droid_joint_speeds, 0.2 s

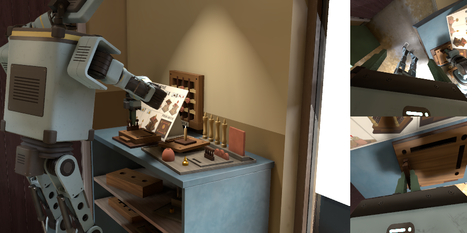R joints 68 13 -71 86 58 -97 86, 450 -31 86, 1 0 -100, -35 -94 -1, 10. L joints 127 62 -85 118 116 -108 89, 334 293 422, 0 0 -100, 46 -89 0, 110. Torso joints 510. Base. Camera -1262 -1600 610, 78 59 -21, 60 -80 0

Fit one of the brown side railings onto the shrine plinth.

[-0.03, 0.00, -0.01, -0.03, -0.03, 0.04, -0.02, 1.00, 0.00, 0.00, 0.00, -0.01, 0.00, 0.00, 0.00, 0.00, 0.000, 0.000, 0.000, 0.00]
